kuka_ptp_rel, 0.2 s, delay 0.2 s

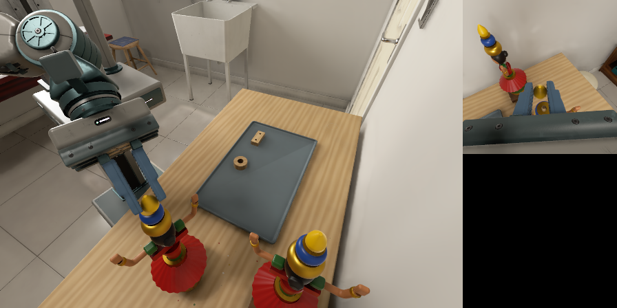R joints 69 67 92 111 63 -58 71, 682 -149 356, 78 -17 -60, -22 -98 0, 21. Torso joints 573. Base. Camera 870 -194 596, -46 52 -72, 76 64 -2

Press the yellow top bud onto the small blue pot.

PTP_REL {A1 1.42, A2 -0.65, A3 0.27, A4 2.39, A5 0.11, A6 -0.52, A7 0.75}
GRIP(0.4)
